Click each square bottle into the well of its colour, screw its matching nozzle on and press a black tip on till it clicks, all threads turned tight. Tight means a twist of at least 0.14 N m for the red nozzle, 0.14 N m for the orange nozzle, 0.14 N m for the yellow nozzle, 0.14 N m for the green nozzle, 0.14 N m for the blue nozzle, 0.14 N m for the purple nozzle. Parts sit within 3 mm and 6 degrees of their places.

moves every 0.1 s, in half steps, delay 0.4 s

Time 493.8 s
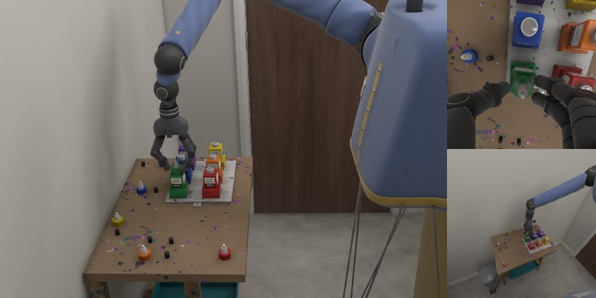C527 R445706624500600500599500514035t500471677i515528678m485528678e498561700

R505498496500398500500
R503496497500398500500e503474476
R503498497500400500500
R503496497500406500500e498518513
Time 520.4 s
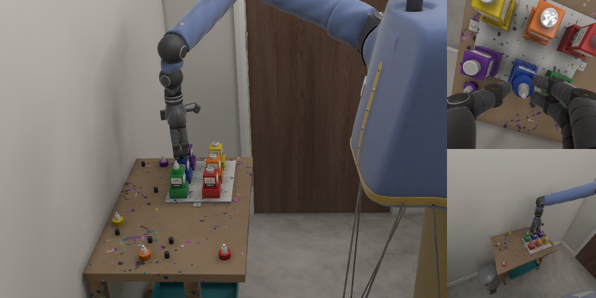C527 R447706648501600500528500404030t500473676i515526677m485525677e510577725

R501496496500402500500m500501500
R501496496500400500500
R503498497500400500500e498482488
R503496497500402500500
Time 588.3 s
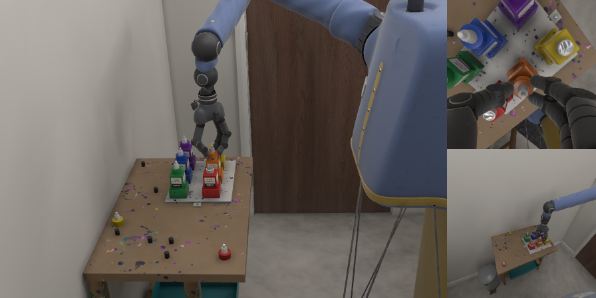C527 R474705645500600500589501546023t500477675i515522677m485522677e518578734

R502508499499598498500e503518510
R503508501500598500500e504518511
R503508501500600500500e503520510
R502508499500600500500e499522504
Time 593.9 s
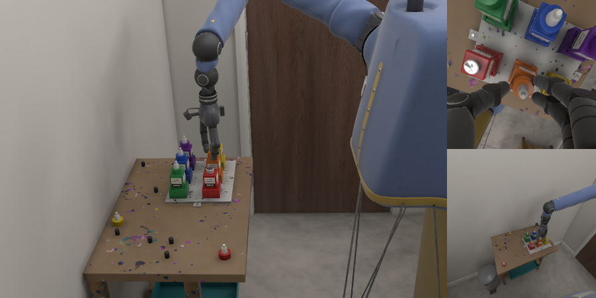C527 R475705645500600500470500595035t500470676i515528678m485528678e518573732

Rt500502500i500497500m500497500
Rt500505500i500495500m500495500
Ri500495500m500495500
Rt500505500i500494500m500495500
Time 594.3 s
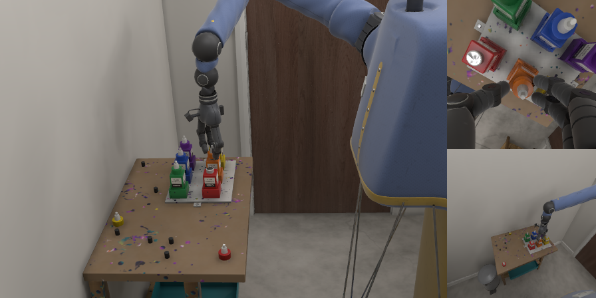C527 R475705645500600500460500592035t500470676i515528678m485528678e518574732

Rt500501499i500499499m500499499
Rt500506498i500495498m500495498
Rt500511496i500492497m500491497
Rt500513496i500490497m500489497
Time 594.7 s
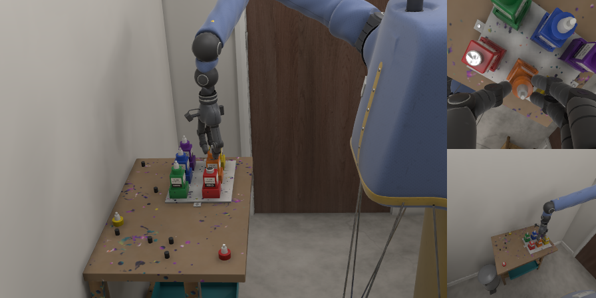C527 R475705645500600500460500592028t500474677i515524679m485524678e518574733

R503496497500502500500t500513496i500490497
R501500497500522500500m500489497
R502504499500548500500i500490497
R502504499500572500500
R502506499500590500500e499518504
R500506500502598499500
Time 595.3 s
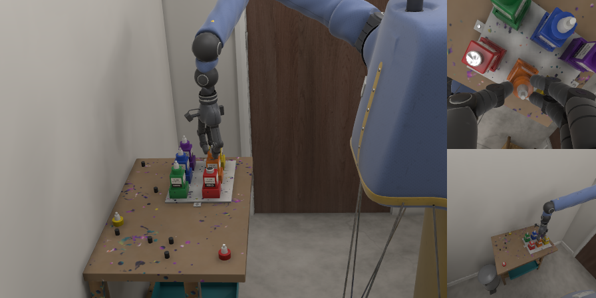C527 R475706645500600500466500594024t500476676i515522678m485523678e518574733

R500506500502600499500
R502506499500600500500e501524508
R502506499500600500500
R502506499500600500500e502516508
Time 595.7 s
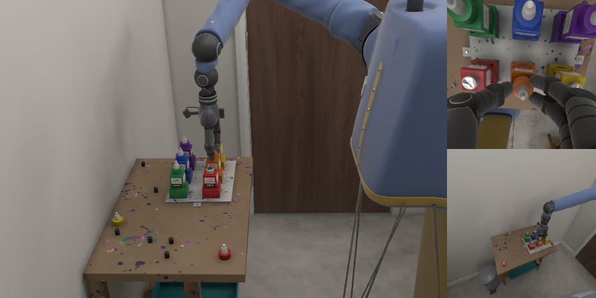C527 R474706645500600500525500597024t500476676i515522678m485523678e518577733

R502506499500600500500
R503506501500600500500
R503506501500600500500e502520508
R503506501502600499500
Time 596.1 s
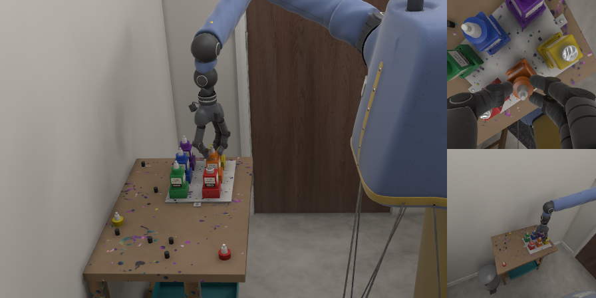C527 R474706646500600500583500556024t500476676i515522677m485523678e518579735

R502506499502598499500
R502506499500600500500e502518506
R504506501500600500500
R504506501500600500500
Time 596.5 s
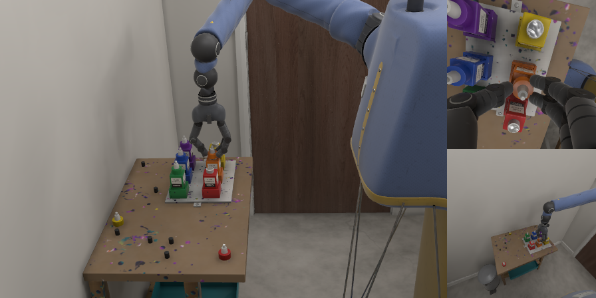C527 R474706646500600500600500496024t500476676i515522677m485523678e518582736

R504506499502600499500e499516504
R504504499502600499500
R504506499502600499500e502512508
R504506499500600500500
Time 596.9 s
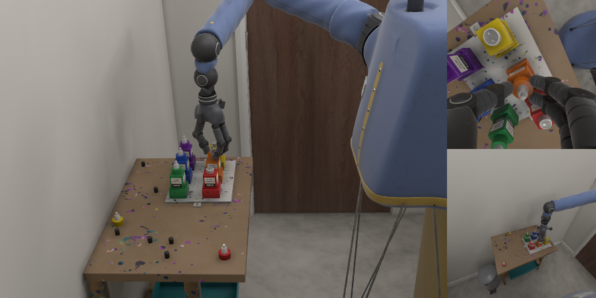C527 R474706646500600499566499425024t500476676i515522677m485523678e519585737

R504506499500600500500
R504506499502598499500e499516504
R504506499502600499500
R503506497500600500500e501514504
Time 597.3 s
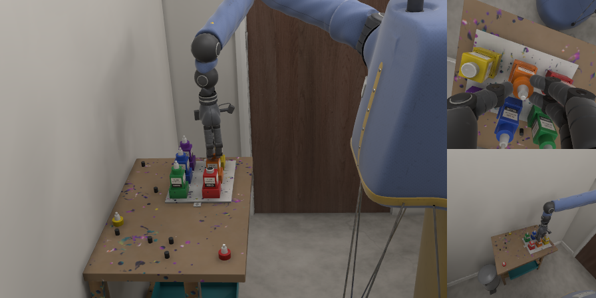C527 R475706646500600500509500400024t500476676i515522677m485523678e519586737

R503506497500600500500
R503506497500594500500e498486494
R503506497500586500500e500478494
R503504497500558500500
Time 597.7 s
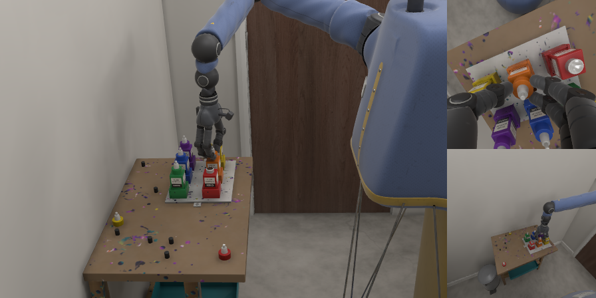C527 R475707646500600500434500425024t500476676i515522677m485523678e519589738

R502504499
hold
hold
R502502499t500507497i500494498m500494498
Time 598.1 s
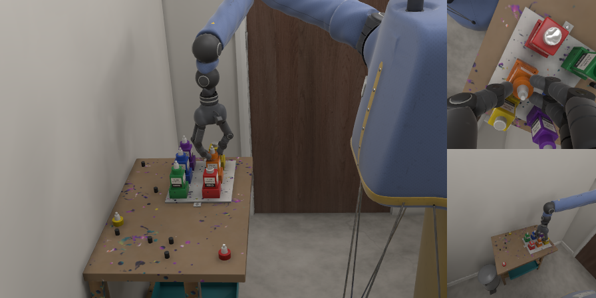C527 R475707646500600500404500473024t500476676i515522677m485523678e519585737

R502498499t500501500i500499500m500499500
R502496499502490499500t500499500i500501500m500501500
R502494499502476499500t500498500i500502500m500502500
R502494499500462500500t500497500i500503500m500503500
R502496499500448500500e503496501
R502496499500430500500
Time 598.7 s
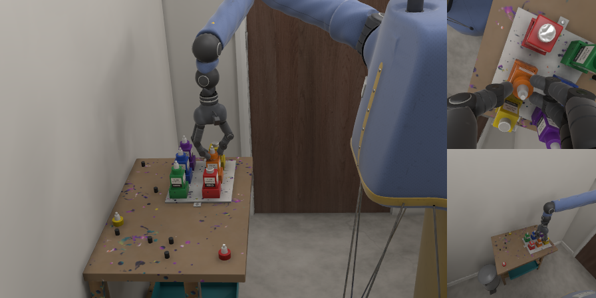C527 R475706646500600500403500474026t500475676i515523678m485524678e519585737

R501496497500412500500e502490499
R501498497500404500500i500501500m500501500
R499498498500404500500e502492499
R500498500500404500500t500499500m500501500
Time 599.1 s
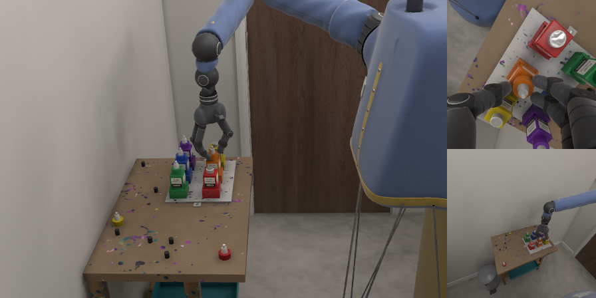C527 R475706646500600500416500445032t500472676i515526678m485526678e519584737

R500496500501402502500i500501500e501494497
R499498498501402502500i500501500
R499498498500404500500e501490497
R501498497500404500500
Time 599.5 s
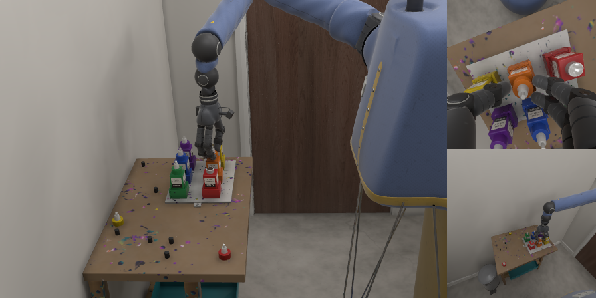C527 R475706646501600500462500408033t500472676i515527678m485527678e519582736

R501496496500404500500e501490497
R501498497500402500500
R499498498500402500500e499494496
R501496496500404500500
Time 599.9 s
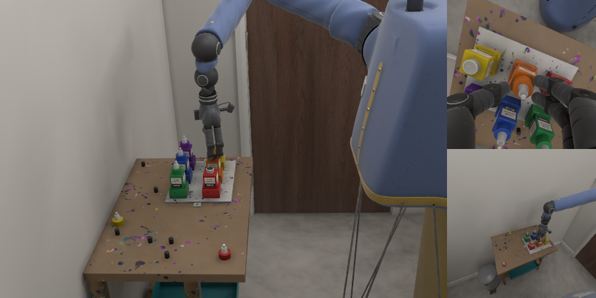C527 R474706646500600500540500408035t500471676i515528678m485528678e519579735

R500496494501404502500e498490494
R503498495501402502500
R503498497500402500500e501492496
R501498497500404500500
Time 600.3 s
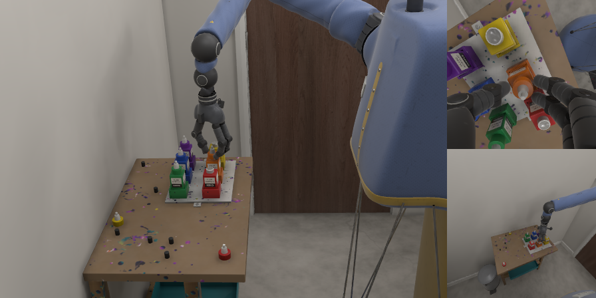C527 R474706646500600500590500457035t500471676i515528678m485528678e518577734

R501496496500404500500e501490497
R503496497500404500500
R505496496500402500500e501492496
R505498496500402500500
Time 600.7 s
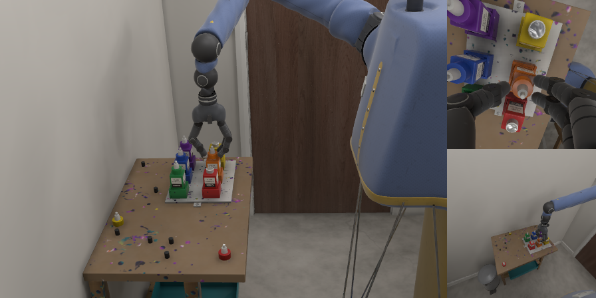C527 R474706646500600500598500517035t500471676i515528678m485528678e518575733

R503498495500404500500e501490497
R503498497500404500500
R503496497500404500500
R503496497500408500500e506520517
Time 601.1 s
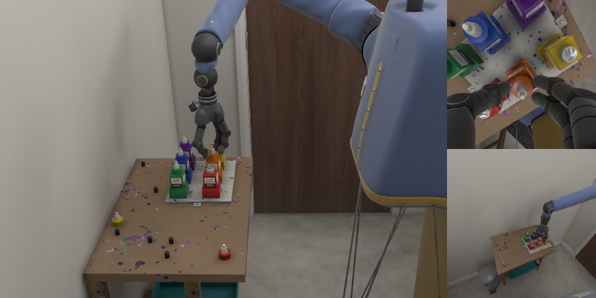C527 R474706645500600500564500577035t500471676i515528678m485528678e518573732

R504498499500420500500
R504500499500452500500
R501498497500482500500
hold
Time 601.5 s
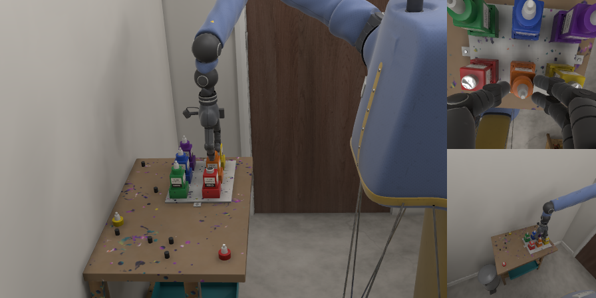C527 R474706645500600500498500600035t500471676i515528678m485528678e518570730

R503496497
hold
hold
Rt500504500i500495500m500495500
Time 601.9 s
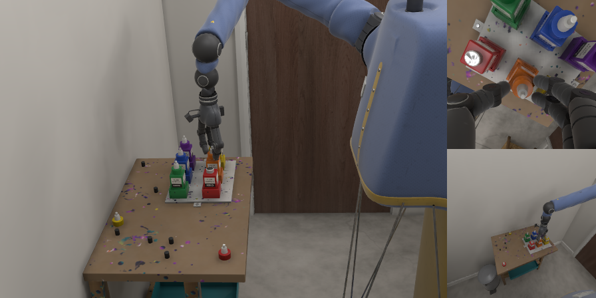C527 R475706645500600500461500592035t500471676i515528678m485528678e518573732

hold
Rt500504500i500495500m500495500
Rt500504500i500499500m500495500
Rt500502499i500497499m500498499
Rt500507498i500493498m500494498
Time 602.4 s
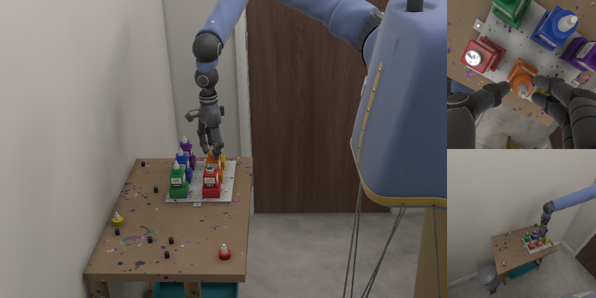C527 R475706645500600500461500592031t500472676i515526678m485526678e518573732

R501498497t500512496i500489497m500491497
Rt500513496i500489497m500490497
R501500497500514500500i500489497m500489497
R501502497500540500500t500513496
R501506497500566500500
R499508498500586500500e498524507
R500508500500596500500e501520508
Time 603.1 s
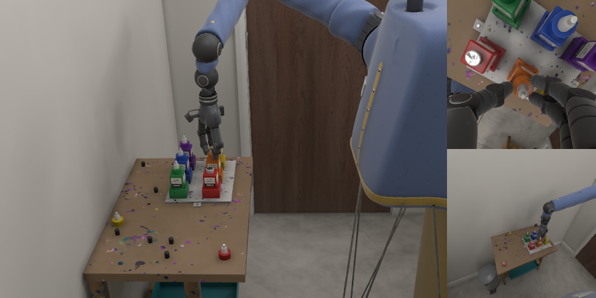C527 R475706645500600500461500592025t500476676i515523678m485523678e518573732

R500506500500600500500e500522506
R500506500500600500500
R500506500500600500500e500522506
R500506500500600500500
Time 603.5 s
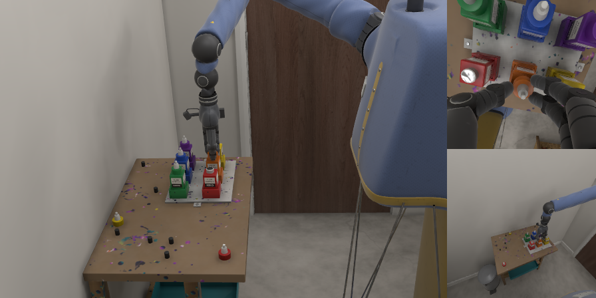C527 R475706645500600500511500599024t500476676i515523678m485522678e518576733

R500506500500600500500e502518508
R501506502500600500500
R503506501502600499500
R503506501502600499500e500518506
